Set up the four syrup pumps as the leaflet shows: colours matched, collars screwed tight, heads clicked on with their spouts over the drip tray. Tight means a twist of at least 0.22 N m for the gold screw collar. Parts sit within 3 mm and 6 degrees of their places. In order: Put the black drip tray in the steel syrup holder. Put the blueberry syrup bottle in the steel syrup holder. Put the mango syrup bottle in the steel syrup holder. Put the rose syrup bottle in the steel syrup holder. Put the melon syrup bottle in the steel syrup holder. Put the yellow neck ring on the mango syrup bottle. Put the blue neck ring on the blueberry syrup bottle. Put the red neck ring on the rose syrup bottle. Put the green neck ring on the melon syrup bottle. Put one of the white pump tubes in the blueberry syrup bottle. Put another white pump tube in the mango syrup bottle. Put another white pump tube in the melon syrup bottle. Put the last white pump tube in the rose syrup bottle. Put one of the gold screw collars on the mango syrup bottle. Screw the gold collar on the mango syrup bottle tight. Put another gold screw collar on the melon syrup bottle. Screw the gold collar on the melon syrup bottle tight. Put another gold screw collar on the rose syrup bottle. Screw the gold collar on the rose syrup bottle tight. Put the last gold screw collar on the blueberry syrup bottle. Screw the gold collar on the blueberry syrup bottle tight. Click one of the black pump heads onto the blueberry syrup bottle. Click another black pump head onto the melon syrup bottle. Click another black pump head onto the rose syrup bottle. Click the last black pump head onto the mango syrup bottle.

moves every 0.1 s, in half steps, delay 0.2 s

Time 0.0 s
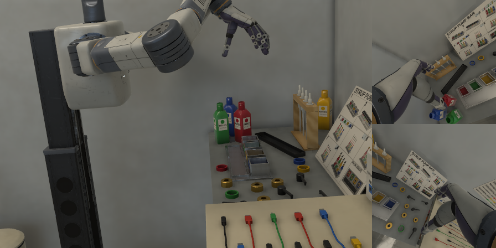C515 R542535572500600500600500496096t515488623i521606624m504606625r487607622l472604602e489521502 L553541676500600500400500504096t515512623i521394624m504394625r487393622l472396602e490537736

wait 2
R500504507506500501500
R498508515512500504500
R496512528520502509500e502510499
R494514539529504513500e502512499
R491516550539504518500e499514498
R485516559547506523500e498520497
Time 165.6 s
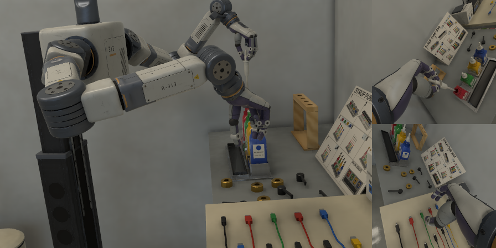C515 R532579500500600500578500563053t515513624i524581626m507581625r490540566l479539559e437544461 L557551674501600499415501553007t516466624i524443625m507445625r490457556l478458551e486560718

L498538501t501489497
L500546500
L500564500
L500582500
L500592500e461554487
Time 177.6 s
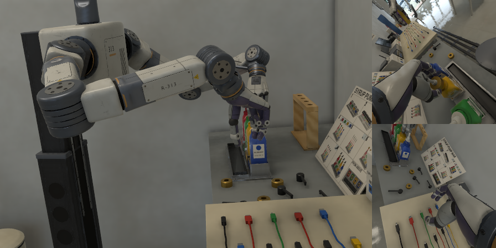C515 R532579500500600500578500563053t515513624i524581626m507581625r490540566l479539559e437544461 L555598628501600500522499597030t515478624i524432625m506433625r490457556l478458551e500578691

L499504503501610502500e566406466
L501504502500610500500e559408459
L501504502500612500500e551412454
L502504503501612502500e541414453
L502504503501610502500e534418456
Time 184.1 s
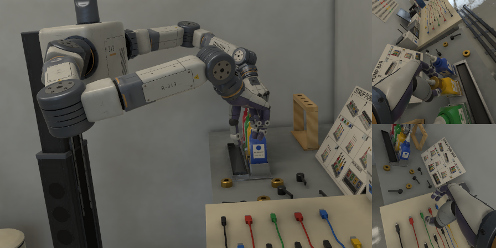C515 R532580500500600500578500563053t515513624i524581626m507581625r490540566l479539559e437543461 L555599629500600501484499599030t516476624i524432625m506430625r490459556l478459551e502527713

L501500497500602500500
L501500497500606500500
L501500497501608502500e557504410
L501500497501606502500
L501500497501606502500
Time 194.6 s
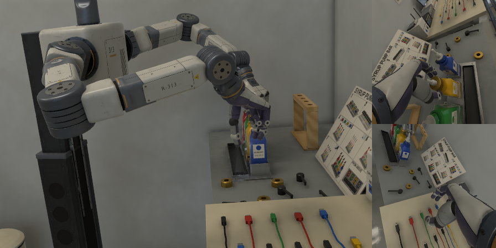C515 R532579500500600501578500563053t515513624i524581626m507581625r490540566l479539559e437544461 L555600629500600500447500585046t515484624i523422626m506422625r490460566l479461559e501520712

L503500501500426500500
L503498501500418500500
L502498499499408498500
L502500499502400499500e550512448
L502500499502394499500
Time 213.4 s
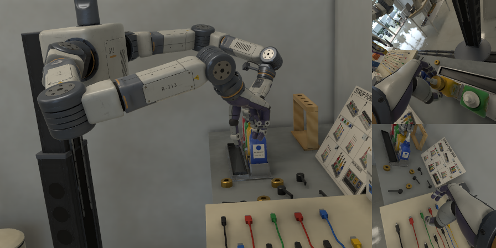C515 R532580500500600500578500563053t515513624i524581626m507581625r490540566l479539559e437544461 L555600628501600500569500573050t515486624i524421625m506421625r490460562l478461557e516531694

Lr500500502
L500494500
L500476500
L500454500r500500501e496476505
L500432500e498466504
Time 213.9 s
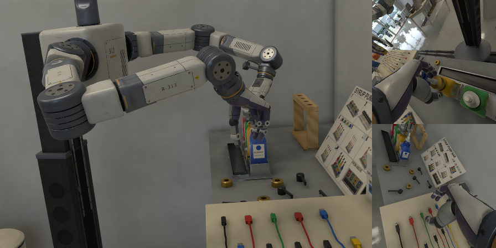C515 R532580500500600500578500563053t515513624i524581626m507581625r490540566l479539559e437544461 L555599628501600500568500573049t515486624i524421625m506421625r490460565l478461559e516531695

L500418500e496464505
L500426500501500502500e497470502
L500442500
L500466500501500502500
hold
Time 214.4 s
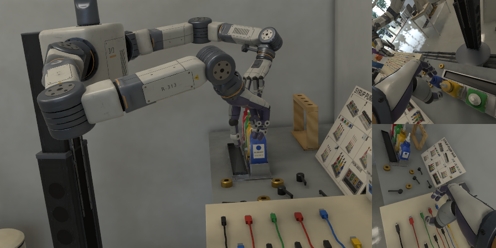C515 R532580500500600501578500563053t515513624i524581626m507581625r490540566l479539559e437544461 L555582628501600500569500573049t515486624i524421625m506421625r490460566l478461559e515523696

hold
hold
L500500500 B501500503
B501498511
B500495524
B501492538
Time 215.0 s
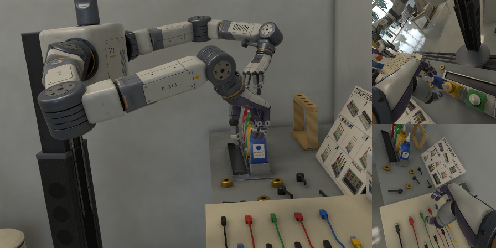C515 R532580500500600500578500563053t515513624i524581626m507581625r490540566l479539559e438544461 L555579628500600500569500573049t515486624i524421625m506421625r490460566l478461559e515522696

B502490551
B502488560
B501486568
B500485572
B500484575
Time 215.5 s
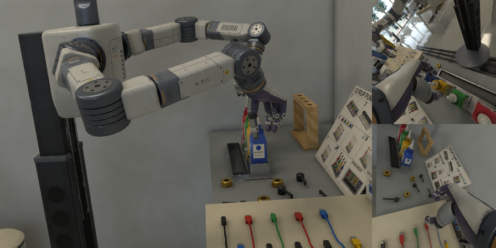C515 R544580513500600501569500572053t515513624i524581626m507581625r490540566l479539559e459544462 L550579643500600500558500581049t515486624i524421625m506421625r490460566l478461559e498522706

B500485574
B498486570
B497487565
B498489557
B498491546
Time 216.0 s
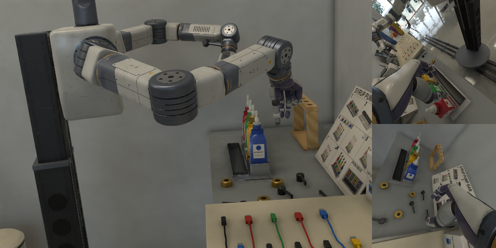C515 R562580544500600500547500589053t515513624i524581626m507581625r490540566l479539559e494544472 L532579671500600500534500594049t515486624i524421625m506421625r490460566l478461559e465522717

B497494534
B498496521
hold
hold
R503506501t500499500i500501500m500501500 L502496499 B500500500
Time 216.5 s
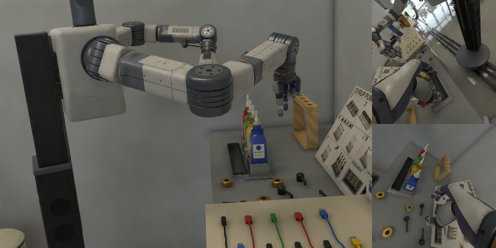C515 R567580567500600500529500596053t515513624i524581626m507581625r490540566l479539559e511544482 L515579686500600500516500599049t515486624i524421625m506421625r490460566l478461559e444522720

R499526506500504500500t500495500i500505500m500505500 L500474500
R496550512500508500500 L498446501
R493574516500510500500i500504500 L498422501
R494588518500512500500 L500408500e497462495
R496596519500514500500 L502400499e502458492
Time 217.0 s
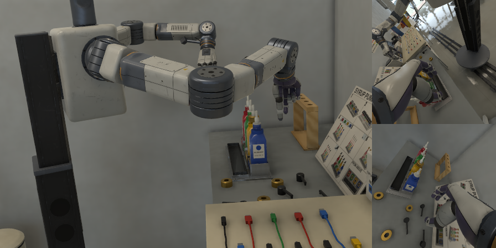C515 R567585569500600500532500595060t515509624i524585626m507585625r490540566l479539559e511546482 L515573687500600500516500599049t515486624i524421625m506421625r490460566l478461559e443520720

R496598519500514500500 L502398499e507458489
R496598519499514498500 L502400499e506460487
R494596520499516498500 L500402500e509460485
R494598518502516499500 L500398500e510458482
R494594518502516499500 L500404500e513460480
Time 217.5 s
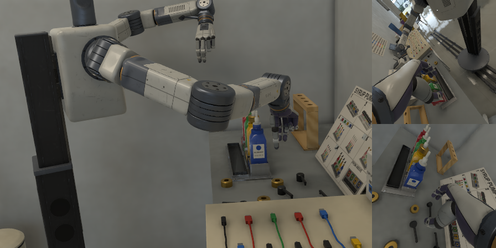C515 R566609574499600500543500590063t515508624i524586626m507586625r490540566l479539559e510555485 L515548687500600500516500599049t515486624i524421625m506421625r490460566l478461559e443510717

R496582512499512498500 L499420498e514466482
R498564508 L500440500e511474484
R499534506500502500500 L500468500
L500490500
R500500500
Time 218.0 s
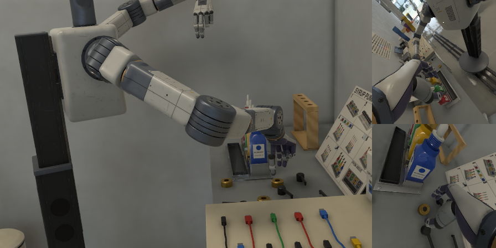C515 R565632577500600500553500585063t515508624i524586626m507586625r490540566l479539559e510564490 L515525686500600500516500599049t515486624i524421625m506421625r490460566l478461559e446500713

hold
R500504500t500507500i500495500m500494500
R498522501t500513500i500489500m500488500
R497542502499500498500t500513500i500489500m500488500
R497546499t500511500i500488500m500488500
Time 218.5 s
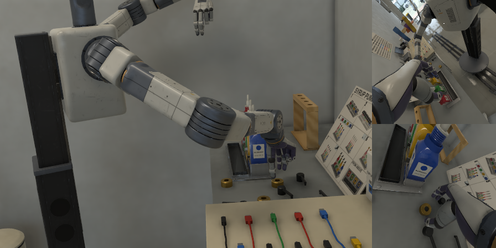C515 R565634578500600500553500585057t515511624i524584626m507583625r490540566l479539559e510565490 L515524686500600500516500599049t515486624i524421625m506421625r490460566l478461559e446500712

R500536500t500509500i500488500m500490500
R500520500t500507500i500494500m500495500
Rt500499500i500499500m500499500
Rt500506499i499498499m500498499l500500499
Rt501511497i499495498m499495498r500500497l500500497
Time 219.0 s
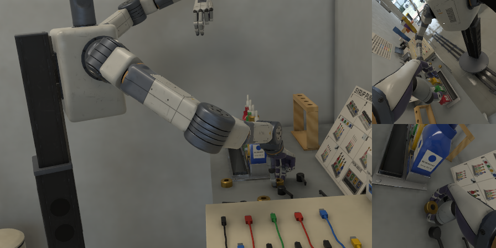C515 R564642578501600500553500585033t515522625i524569626m507570626r490540566l479539559e509569492 L515524686500600500516500599049t515486624i524421625m506421625r490460566l478461559e446500712

Rt501514496i499493498m499493497
hold
Rt501515497i499492499m500492498r500500497l501501498
Rl501501498
Rr500500497l501501498
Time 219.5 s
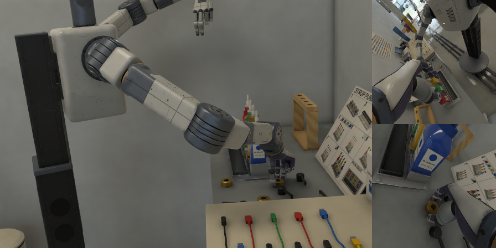C515 R564643578500600500553500585032t516523624i524569625m506570625r491540563l479539557e509569492 L515524686500600500516500599049t515486624i524421625m506421625r490460566l478461559e446500712

Rr499500497l500500498
R502496499
R502474499500498500500r500501497l500500498
R501444502500496500500
R499416503500492500500
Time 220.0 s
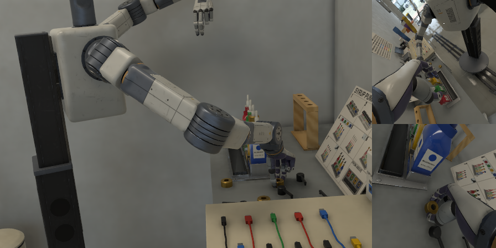C515 R564642578500600499553500585032t516522624i524568626m506570625r490540559l479540553e509569492 L515524686500600500516500599049t515486624i524421625m506421625r490460566l478461559e446500712

R500402504500488500500t500515497r499501499l500501499e511454484
R503394512501486502500
R508396524501484502500
R514406541500484500500r500502499l500501499
R520412558500484500500
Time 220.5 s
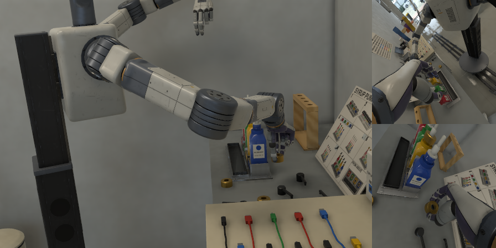C515 R565619579501600500545500589032t515522624i524568626m506570625r490541557l478541552e511560489 L515524686500600500516500599049t515486624i524421625m506421625r490460566l478461559e446500712

R526428571498486501500
R529442584500486500500
R528454594500486500500
R524462596500486500500
R515464599500486500500e538480594
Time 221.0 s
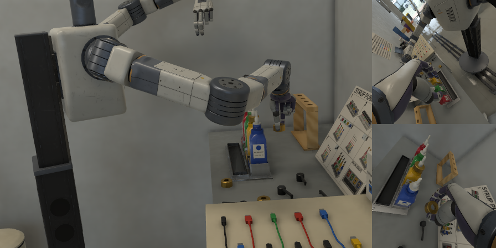C515 R571599597501600500532500595032t515522624i524568626m506570625r490543556l478542551e521556502 L515524686500600500516500599049t515486624i524421625m506421625r490460566l478461559e446500712

R501464600500486500500
R489462599500488500500
R476462597500488500500
R464464593502486499500
R454466592502486499500
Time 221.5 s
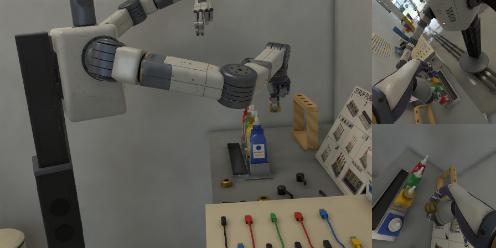C515 R572590620500600500521500598032t515522624i524568626m506570625r490543556l478542551e529552526 L515524686500600500516500599049t515486624i524421625m506421625r490460566l478461559e446500712

R449468588501486497500
R449474584500484500500
R457486571500486500500e497486559
R469500552500492500500
R482506528
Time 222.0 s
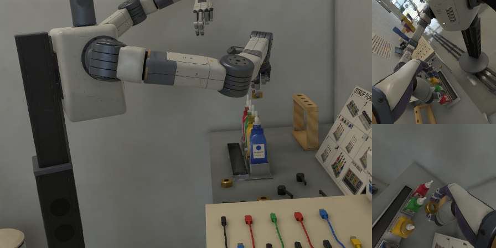C515 R560581646500600500507500600032t515522624i524568626m506570625r490543556l478542551e531548546 L515524686500600500516500599049t515486624i524421625m506421625r490460566l478461559e446500712

hold
R500500500
Rt502515497
hold
R497504502
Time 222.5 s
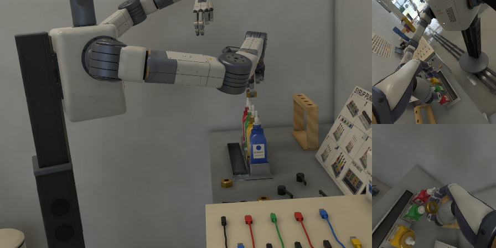C515 R557582651500600500505500600032t515522624i524568626m506570625r490543556l478542551e530547552 L515524686500600500516500599049t515486624i524421625m506421625r490460566l478461559e446500712

R494510501
R496524500
R497536499
R498546501
R500548500
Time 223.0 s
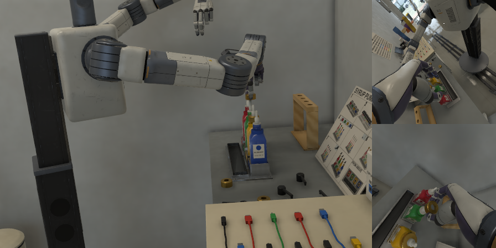C515 R556585652500600500505500600032t515522624i524568626m506569625r490543556l478542551e530549552 L515524686500600500516500599049t515486624i524421625m506421625r490460566l478461559e446500712

R500542500
R500534500
R500526500
R500520500
R500510500
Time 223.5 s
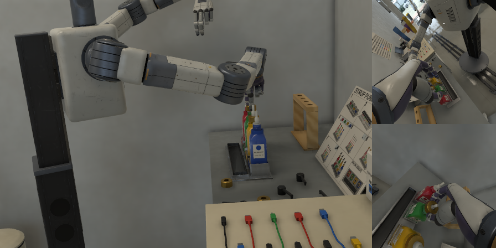C515 R555596652500600500505500600032t515522624i524568626m506569625r490543556l478542551e528554551 L515524686500600500516500599049t515486624i524421625m506421625r490460566l478461559e446500712

hold
hold
R500504500500516500500t501518495i499491497m500491497
R500504500500536500500t502527492i498487496m500487495
R500504500500560500500t503529491i498487496m500486495
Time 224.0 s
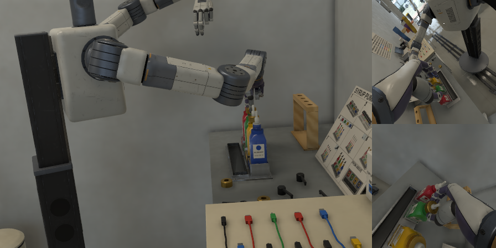C515 R555598652501600500506500600031t515522624i524568626m506569625r490543556l478542551e528556551 L515524686500600500516500599049t515486624i524421625m506421625r490460566l478461559e446500712

R501502502500580500500t503530491i498486496m499485495
R501502502500592500500
R501504502500598500500
R501504502500598500500
R501504502500598500500
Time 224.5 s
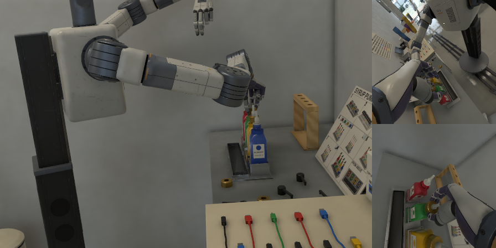C515 R556598652500600500564500577030t515523624i524567625m506569625r490543556l478542551e528556550 L515524686500600500516500599049t515486624i524421625m506421625r490460566l478461559e446500712

R501504502500600500500
R501504502498600501500e469496590
R501504502498598501500e473470592
R501504502497600499500t505529490e474438594
R500504500497600499500e467426598
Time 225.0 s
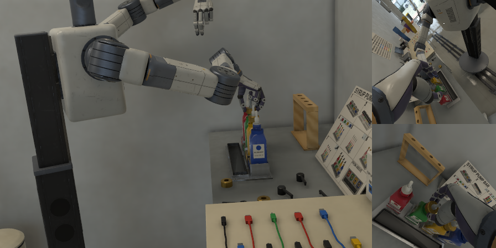C515 R556598652499600500600501498030t514523624i524567625m506569625r490543556l478542551e522558567 L515523686500600500516500599049t515486624i524421625m506421625r490460566l478461559e446500712

R500504500498594501500e453436598
R501502502500568500500
R501502502500532500500
hold
hold
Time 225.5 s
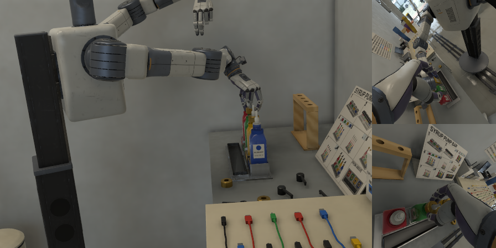C515 R556598652500600500573500431030t515523624i524567625m506569625r490543556l478542551e513544590 L514524687500600500516500599049t515486624i524421625m506421625r490460566l478461559e446500712

R500502500500498500500t504526492i498487496m500487495
R500502500500488500500t502512498i499494499m500494498
R500502500500458500500t500499500i500501500m500501500e538494455
R500502500498426501500t499498500i500502500m500503500
R501504497499406503500t499496500i500504500m500505500
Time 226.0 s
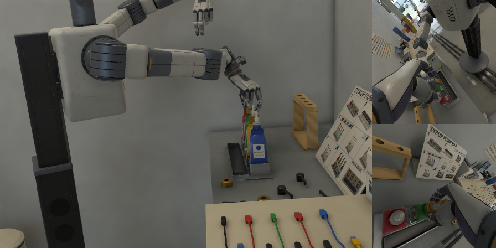C515 R556598652501600500576499435031t516522624i524568626m506569625r490543556l478542551e513544590 L515524687500600500516500599049t515486624i524421625m506421625r490460566l478461559e446500712

R499502498501398502500t499493500i500508500m500508500r500499502l500499501
R499498498500396500500i500508500m500506500r500498506l501498505e546490403
R498498501500396500500t500497500i500505500m500503500r500499504l500498504
R500498500501396502500t500501500r500497504l501498504
R500498500501396502500t500501500r500498504l500499504e520496419
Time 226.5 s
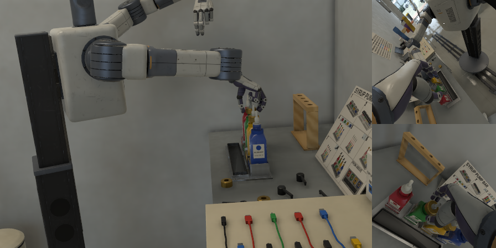C515 R556598652501600499599500516047t515515624i524577626m506578625r490542559l478540554e527542567 L515524686500600500516500599049t515486624i524421625m506421625r490460566l478461559e446500712

R502498499503404501500t500501500
R503498501503412501500e510484459
R503498501503418501500r500500502l501500502
R502496503503422501500
R503500501501422502500r500501501
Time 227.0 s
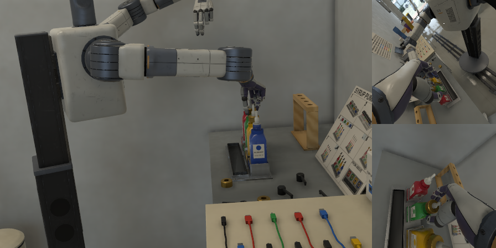C515 R556599652501600499552501586047t515516624i524578626m506578625r490539564l478539558e531540550 L515524686500600500516500599049t515486624i524421625m506421625r490460566l478461559e446500712

R503498501500424500500r500501501
R501500502500422500500
R500500500500420500500
R500500500501420502500
R501500502500420500500
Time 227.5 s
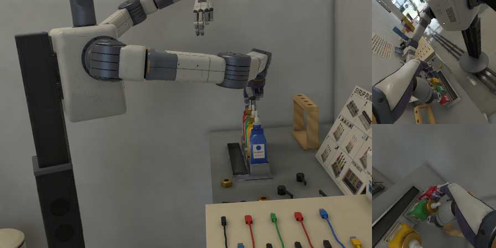C515 R556598652500600499484501599047t515516624i524578626m506578625r490540566l479539560e530545553 L515524686500600500516500599049t515486624i524421625m506421625r490460566l478461559e446500712

R498502501502434499500
R498500501502464499500
hold
hold
hold
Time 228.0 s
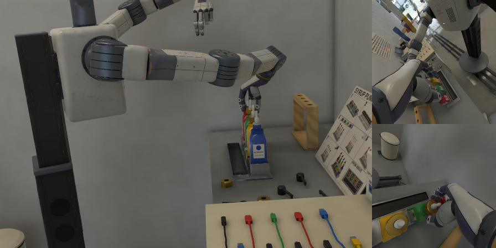C515 R556599652500600501438499578047t515516624i524578626m506578625r490540566l479539560e524546571 L515524687500600500516500599049t515486624i524421625m506421625r490460566l478461559e446500712

hold
R501500502499504498500t500505500i500495500m500495500
R500500500499512498500t500512500i500488500m500488500
R502500499500540500500t500503500i500498500m500499500e522506441
R502500499500568500500t501511498i499495499m500496499r500500498l500500498
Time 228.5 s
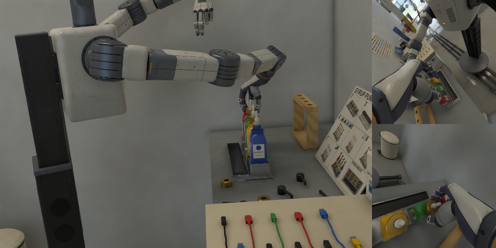C515 R556598652501600500439500579042t515518624i524575626m506575625r490540566l479539560e524545571 L515524687500600500516500599049t515486624i524421625m506421625r490460566l478461559e446500712

R499500498501580502500t502521495i498492498m500493497r500500497l500500497
R497500499503582501500t503527491i498486496m500488495e522484425
R498500501503580501500t503520494i499488497m500491497r500500497l501501497
R498500501501578502500t503519495i499487497m500490497r500500497
R498500501501576502500t503522494i498486497m500489497l501501498e504496483
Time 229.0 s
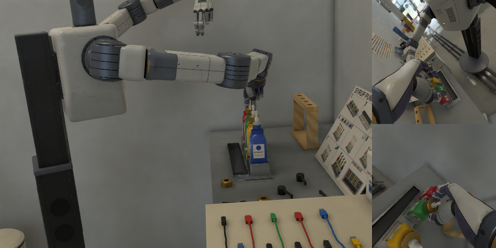C515 R556599651501600500496500600031t514525624i524571625m506570624r490540563l479539557e530545553 L515524686500600500516500599049t515486624i524421625m506421625r490460566l478461559e446500712

R498500501500580500500t504527492i498484496m500487496r500500497l500500498e494536499
R499500503500592500500l500500498e489546516
R499500503500602500500r500501497l500500498
R502500503500606500500t505528491i497486496l500501498
R502500503500604500500
